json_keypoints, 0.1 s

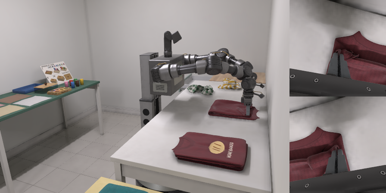R 666 -124 883, 5 0 -100, 0 -100 0, 3. L 667 112 883, 5 0 -100, 0 -100 0, 4. Base. Camera 707 -1820 1495, -42 86 -28, 91 42 -5
{"right": {"points": [660.3, -123.7, 1002.7, 666.3, -111.9, 882.8, 666.2, -135.1, 882.8]}, "left": {"points": [661.3, 112.4, 1002.8, 667.0, 100.4, 883.0, 667.1, 123.9, 882.9]}, "base": [0.0, 0.0, 0.000]}

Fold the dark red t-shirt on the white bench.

{"right": {"points": [665.2, -123.3, 992.5, 669.8, -112.2, 872.5, 669.7, -135.3, 872.6]}, "left": {"points": [665.8, 112.7, 991.6, 670.8, 102.1, 871.7, 670.9, 123.5, 871.7]}, "base": [0.1, 0.0, 0.000]}
